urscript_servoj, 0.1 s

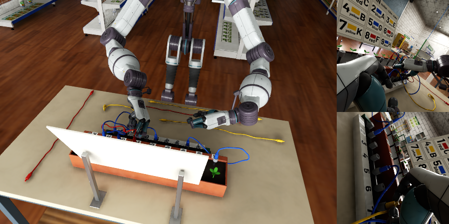R joints 58 24 -53 77 22 -45 -6, 900 -96 70, 47 -28 -84, 69 71 15, 3, tips 24 41 133, 27 75 135, 9 53 86. L joints 54 33 -42 60 125 -61 -21, 775 146 116, -34 -83 -44, -89 43 -15, 12, tips 24 -35 133, 26 -81 135, 9 -54 93. Torso joints 553. Base. Camera 1590 177 861, -74 -13 -66, -20 98 4
servoj([1.0110, 0.4215, -0.9236, 1.3376, 0.3816, -0.7889, -0.1077]) # right
rq_move(248) # right
set_thumb([0.024, 0.041, 0.133]) # right
set_index([0.027, 0.075, 0.135]) # right
set_middle([0.009, 0.053, 0.086]) # right
servoj([0.9357, 0.5779, -0.7285, 1.0438, 2.1790, -1.0731, -0.3685]) # left
rq_move(228) # left
set_thumb([0.024, -0.035, 0.133]) # left
set_index([0.026, -0.081, 0.135]) # left
set_middle([0.009, -0.054, 0.093]) # left
set_torso([0.553])
set_base([0.000, 0.000, 0.0000])

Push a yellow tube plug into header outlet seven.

servoj([1.0088, 0.4235, -0.9228, 1.3505, 0.3806, -0.8024, -0.1035]) # right
rq_move(229) # right
set_thumb([0.024, 0.036, 0.134]) # right
set_index([0.026, 0.081, 0.135]) # right
set_middle([0.009, 0.055, 0.096]) # right
servoj([0.9439, 0.6040, -0.7494, 1.1203, 2.1173, -1.0358, -0.3805]) # left
rq_move(229) # left
set_index([0.026, -0.082, 0.136]) # left
set_base([0.000, 0.000, 0.0001])
